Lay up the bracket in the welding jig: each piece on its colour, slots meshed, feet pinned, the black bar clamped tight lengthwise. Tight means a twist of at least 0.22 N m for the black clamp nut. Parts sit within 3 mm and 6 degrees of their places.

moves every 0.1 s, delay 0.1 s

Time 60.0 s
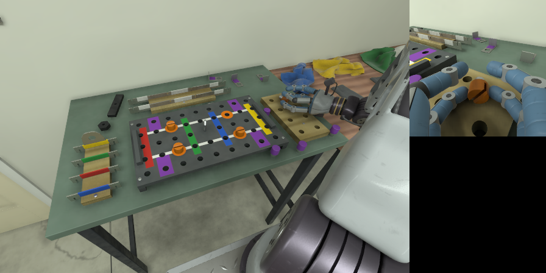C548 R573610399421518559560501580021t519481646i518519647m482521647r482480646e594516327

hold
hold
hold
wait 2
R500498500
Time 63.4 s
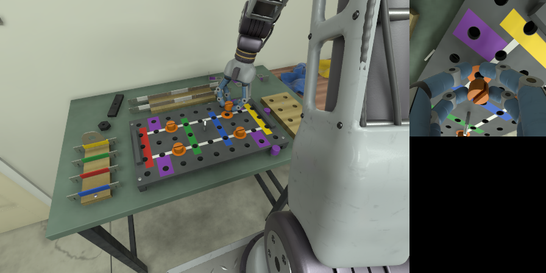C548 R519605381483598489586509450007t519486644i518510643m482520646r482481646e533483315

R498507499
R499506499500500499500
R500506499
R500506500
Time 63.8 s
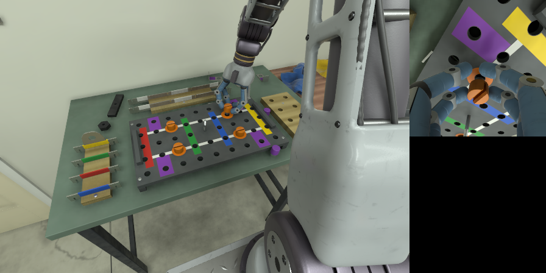C548 R518608381483598489586509450007t519486644i518510643m482520646r482481646e533484316

R500507500
R499507500
hold
R500501500
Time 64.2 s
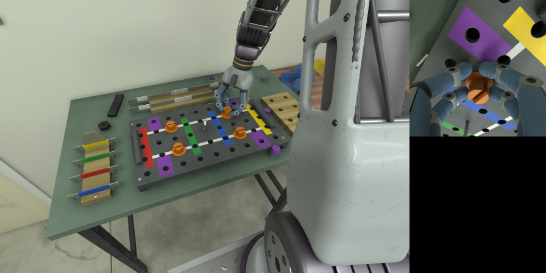C548 R518611380484598489586509450007t519486644i518510643m482520646r482481646e533485318

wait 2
R500500500
Rt500499501i500502501m500492498r500507498
R500499500t500494501i500508502m500498499r500501499
Rt500489502i500515503m500504500r500495500
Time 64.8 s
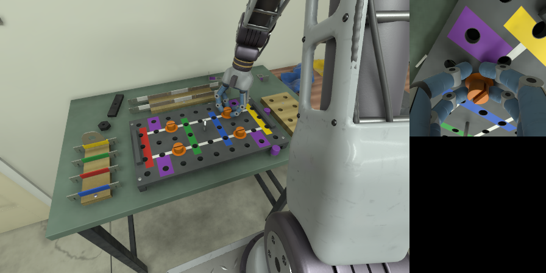C548 R518611380484598489586509450008t519486645i518510643m482520646r482481646e533485318

Rt500489502i500516503m500506501r500493501
R500500500t500493501i500515503m500507501r500493501
Ri500514502m500504500
Ri500513502r500498500
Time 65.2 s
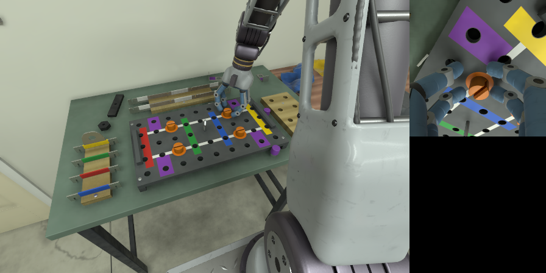C548 R518610381484598490586509450030t519474647i518520645m482526647r482475647e533485318

R500495499i500513502
R500485499i500512502
R507477508499503500500i500503501
R519477524499508498500i500495500
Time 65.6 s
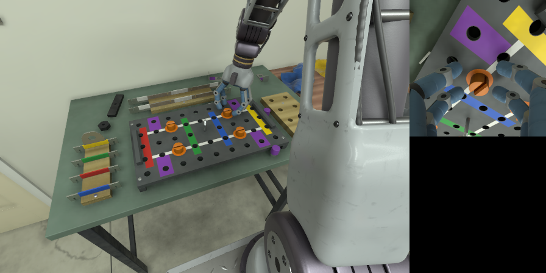C548 R518608380484598489586509450043t519473647i518533647m482527646r482473647e533484316

R529485538500513496500
R535493546500516495500i500495499
R539499549500517495500
R540501550500517495500
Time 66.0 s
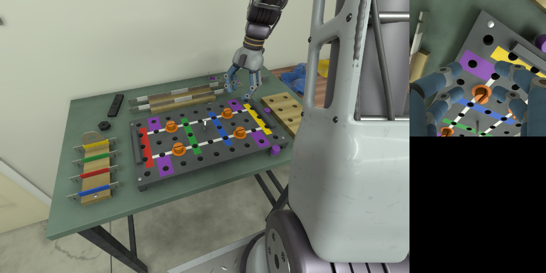C548 R529601395487599491577505436039t519473647i518528647m482527646r482473647e537487321

R539501550501517495500
R538501550501518495500
R539501550502518495500
R539501550502517495500
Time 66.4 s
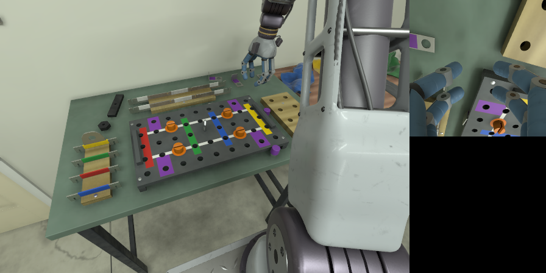C548 R546601416492600494558500418038t519473647i518527646m482527646r482473647e543499335

R538502548502517495500
R536504547502517496500
R531508540502514497500
R521514527502509498500
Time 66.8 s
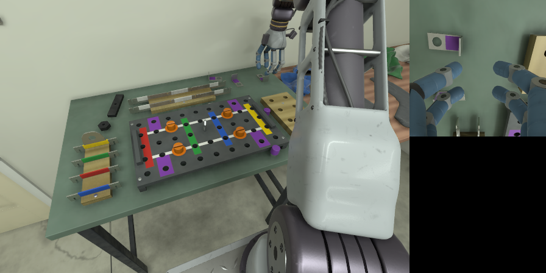C548 R562602437498600497535498406038t519473647i518527646m482527646r482473647e550517348

R512513515502505498500
hold
hold
hold
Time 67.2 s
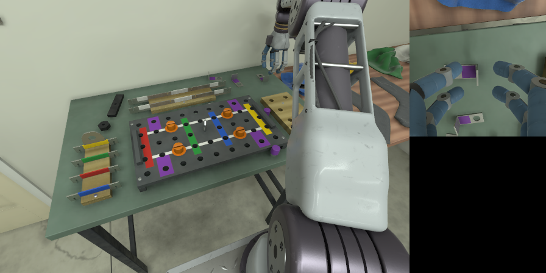C548 R568606445500600499526499403038t519473647i518527646m482527646r482473647e553527354

hold
R500503501t500504500i500497500m500497500r500504500
R501507501t500505500i500494500m500494500r500505500
R501509501t500505500i500491500m500491500r500505500
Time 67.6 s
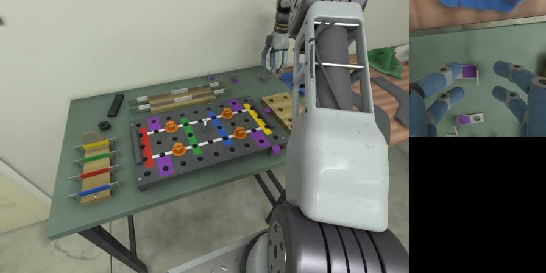C548 R568607445500600500526500403036t519474647i518527646m482527646r482473647e553527354

R501508500t500505500i500496500m500496500r500505500
R501508500t500505500i500495500m500496500r500505500
R501509500t500503499i500496499m500496499r500505499
R501511501t500511496i500483494m500483494r500517494
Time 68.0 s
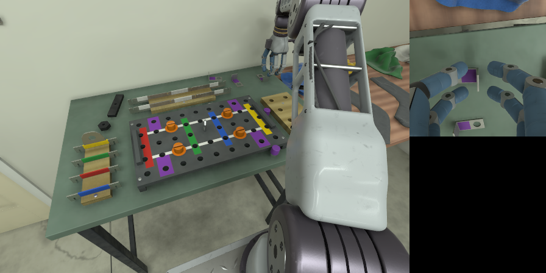C548 R569610445500600500526500404023t519481647i518520646m482520646r482480647e553529354

R500512501t500501500i500499500m500499500r500502500
R500514500t500505499i500494499m500495499r500506498
R500515500t500495502i500507503m500507503r500493503
R500510500
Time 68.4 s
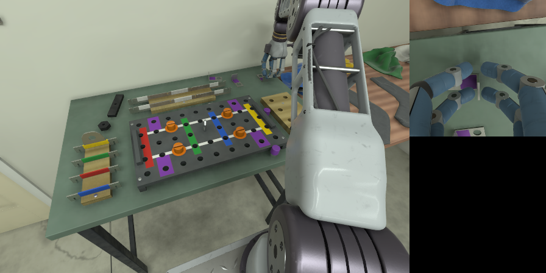C548 R569615446500600500526500403010t519487645i518512645m482513645r482488645e554531355

Rr500495502
R500500500
hold
R500500500t500501500i500499500m500499500r500502500
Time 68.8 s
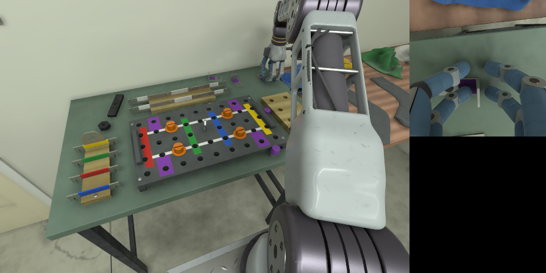C548 R569618446500600500526500404017t519483646i518517646m482517646r482483647e554532356

Rt500505500i500496500m500496500r500505500
Rr500505500
Rt500505500i500495500m500496500r500505500
Rt500505500i500495500m500495500r500505500
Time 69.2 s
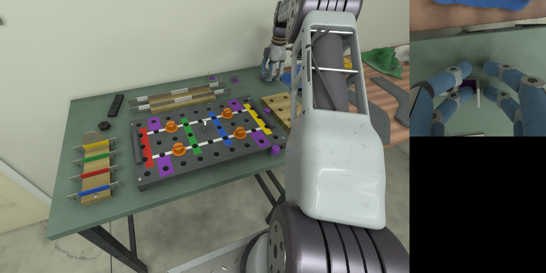C548 R569618446500600500526500404011t519487646i518514646m482514646r482487647e554532356

Rt500505500i500495500r500505500
Rt500505500i500495500m500495500r500505500
Rt500505500i500495500m500495500r500505500
R500499500i500495500m500498500r500501500
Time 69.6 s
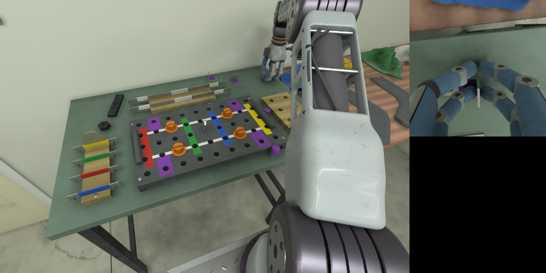C548 R569618446500600500526500404000t519493647i518509647m482510647r482492647e554532356

R500492500t500502498i500496498m500495498r500506497
R500483499t500502498i500496497m500495497
R498475496i500496497
R494474491
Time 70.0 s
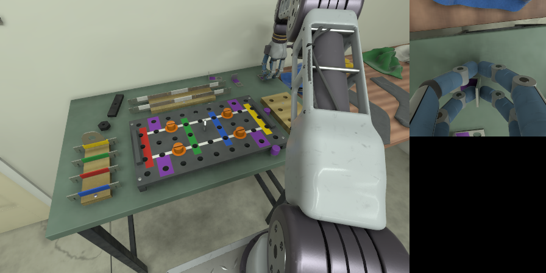C548 R569614446500600500526500404000t519494646i518507646m482508647r482493647e553530355

R484478475500499500500
R475485459499498500500
R469488450499498500500
R467493448500498500500
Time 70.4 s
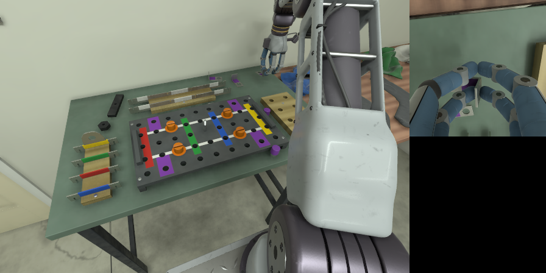C548 R563605435500600500528500404000t519494646i518507646m482509646r482493647e550514347

R466493446500498500500
R467494445499498500500
R467494446
R467494446499498501500
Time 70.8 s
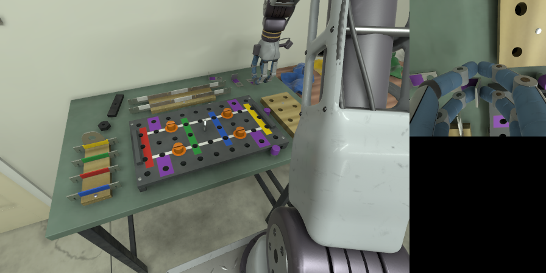C548 R549602413501600500530500405000t519494646i518507646m482509646r482493647e542495330

R468496448499498501500
R470499451499498500500
R476506462
R485511475
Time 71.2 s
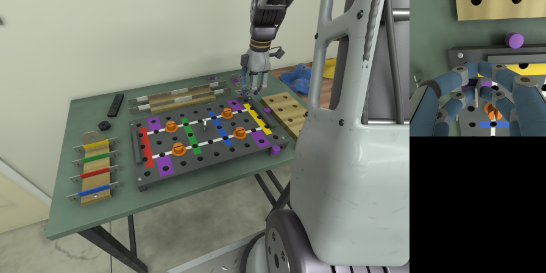C548 R535601390500600500533500406000t519494646i518507646m482509646r482493647e536483314

R493510489
hold
hold
R500500500
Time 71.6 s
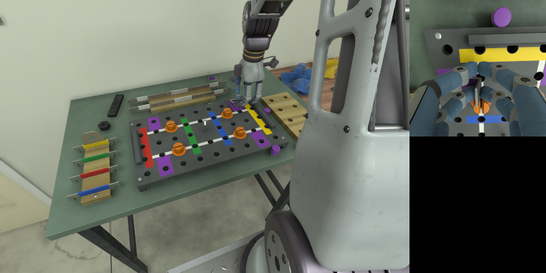C548 R531604384500600499533499406000t519494646i518507646m482509646r482493647e534481311

hold
hold
hold
hold
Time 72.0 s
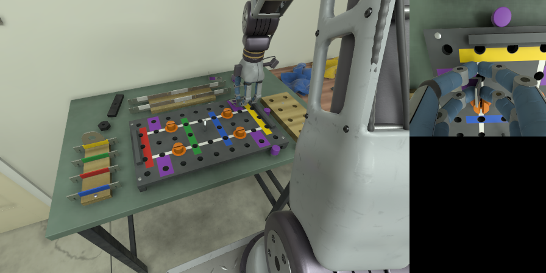C548 R531604384500600499533499406000t519494646i518507646m482509646r482493647e534481311

R500503500
R500506500
R501507501
R501507501
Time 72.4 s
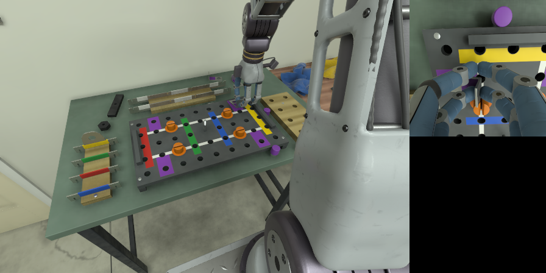C548 R531606384500600499533499406000t519494646i518507646m482509646r482493647e534482312

R500507501
R500507500
R500506500
R500505500
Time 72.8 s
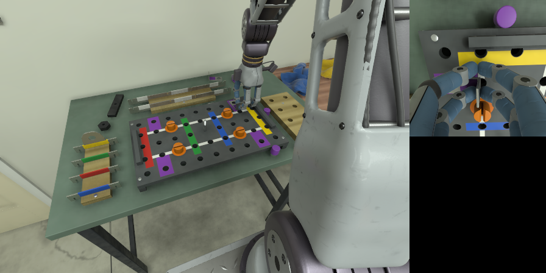C548 R531609384500600499533499406000t519494646i518507646m482509646r482493647e534483314

hold
hold
hold
R500500501500499500500
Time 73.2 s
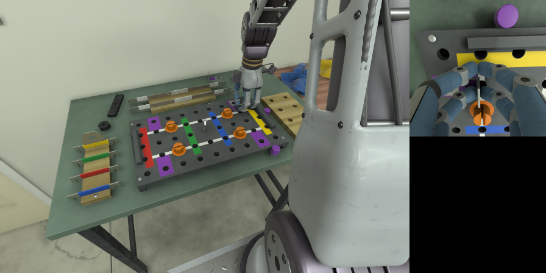C548 R531610384500600499533499406000t519494646i518507646m482509646r482493647e534483315

hold
R500500501
hold
hold
hold
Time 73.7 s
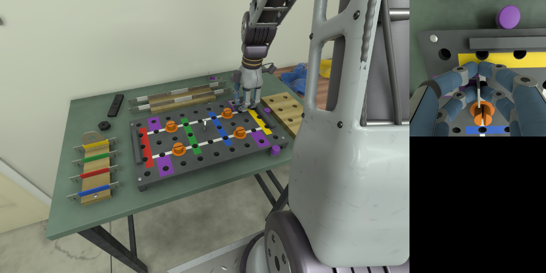C548 R531610384500600499534499406000t519494646i518507646m482509646r482493647e534484315

Rt500501499i500498499m500496499r500504498
R500499500t500497500i500502500m500501499r500499499
Rt500492500i500507500m500505500r500493500
Rt500491500i500509500m500507500r500491500
Ri500507501
hold
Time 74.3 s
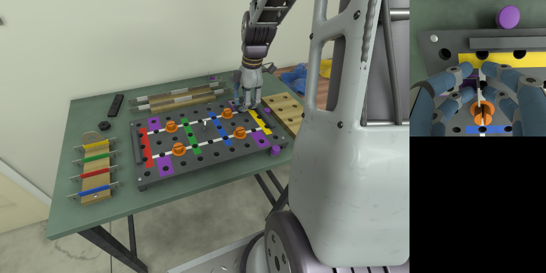C548 R531610384500600499534499406012t519486646i518514646m482514646r482487646e534483315

R500498500t500498500i500502500m500502500r500497500
R500489500i500502500
R500480503
R500477518501499499500
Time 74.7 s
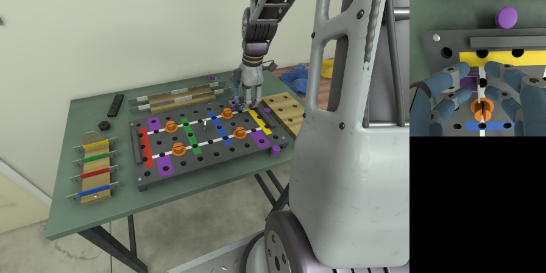C548 R531607384500600499534499406017t519483646i518517646m482517646r482483646e534483314

R501480536501499498500
R502489550501499497500
R502497558501498497500
R501502562501498497500
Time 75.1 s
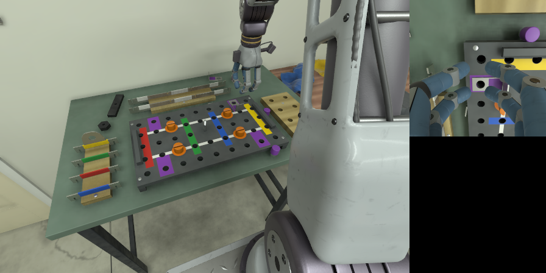C548 R532600401503600500536499407018t519483646i518517647m482517646r482483646e534486318

R502501562502498496500
R502502561503498496500
R502502561502499497500
R502504559502499497500
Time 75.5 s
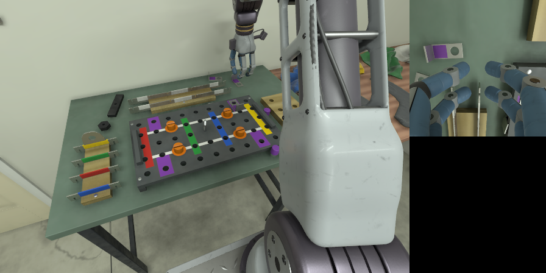C548 R533600427509600502538499408018t519483646i518517647m482517646r482483646e532500336

R502507554502499497500
R501511540502499497500
R501515525502499498500
R500509512
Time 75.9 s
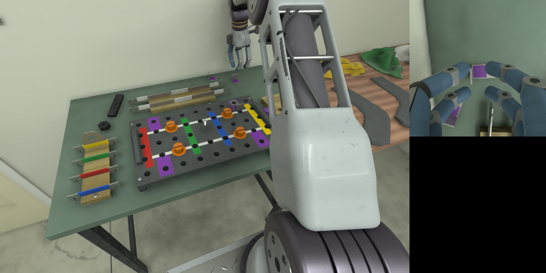C548 R533604447512599504539499408018t519483646i518517647m482517646r482483646e531521352

hold
hold
hold
R502509501
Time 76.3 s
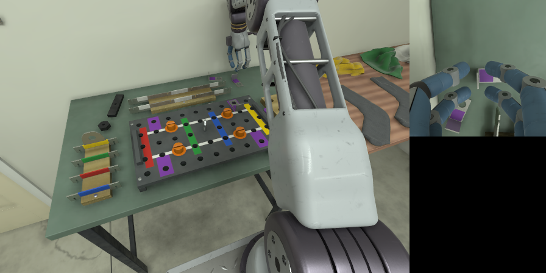C548 R533606449513599505540499408018t519483646i518517647m482517646r482483646e531525354

R502518501
R502522501
R501518501
R501516501
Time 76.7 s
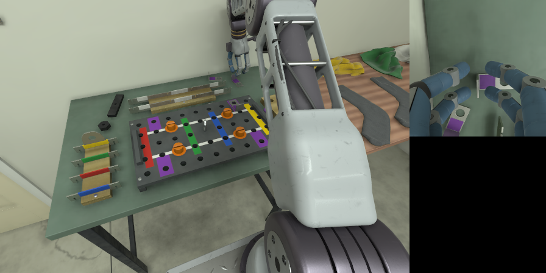C548 R534613450513599505540499408018t519483646i518517647m482517646r482483646e531527355

R500514500
R500508500
R500503500
hold
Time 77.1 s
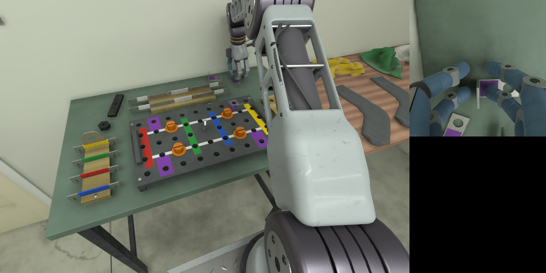C548 R534618450513599505540500408018t519483646i518517647m482517646r482483646e531529356

hold
Ri500498500m500499500r500501500
Rt500504500i500495500m500496500r500504500
hold
Ri500495500m500496500r500505500
Rt500504500i500495500m500495500r500505500
Ri500495500r500505500
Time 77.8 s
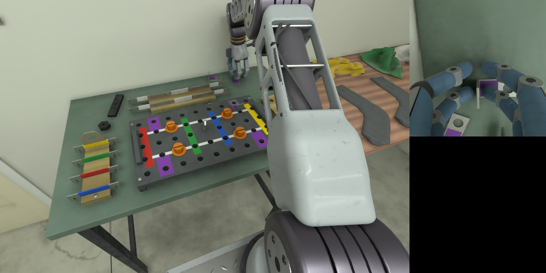C548 R534618450513599505540500408010t519487646i518512647m482513646r482487646e531529356

Rt500504501i500495500m500495500r500505500
Rt500504501i500495500m500495500r500505500
Rt500504500i500496500m500495500r500505500
Rt500501499i500498499m500498499r500502499
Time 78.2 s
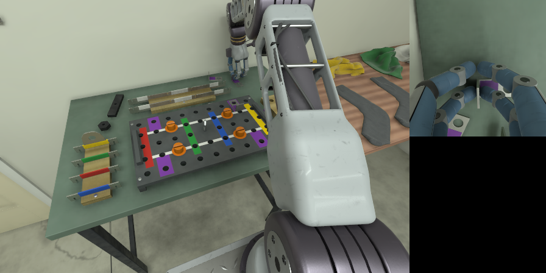C548 R534618450513599505540500408000t519491647i518507647m482508647r482492647e531529356

R500499500t500504498i500494497m500493497r500507497
R500492500t500507496i500489494m500489494r500512494
R500483500500499500500t500505498i500493497m500492496r500508496
R498476497500497500500t500502499i500497499m500495498r500505498
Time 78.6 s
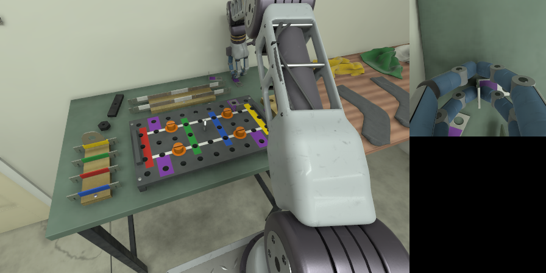C548 R534615450513599505540500408000t519493646i518505646m482507647r482493646e531528356

R494474492499493500500
R483478481497482501500i500496498
R473487470495471501500i500496498
R467493463495466501500
